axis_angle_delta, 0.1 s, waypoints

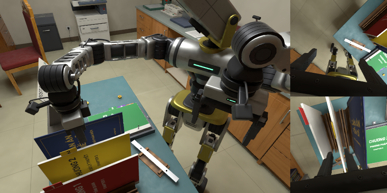R 533 -218 328, -3 2 -100, -53 -85 0, 30. L 383 128 433, 0 0 -100, 0 -100 0, 110. Base. Camera 707 123 755, -65 -41 -64, -54 84 1

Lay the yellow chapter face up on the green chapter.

right position: -0.1 0.0 -2.4; rotation: 0.50 -0.87 0.03 0.5
left position: 0.0 0.0 0.0
base: 0.0 0.0 0.0
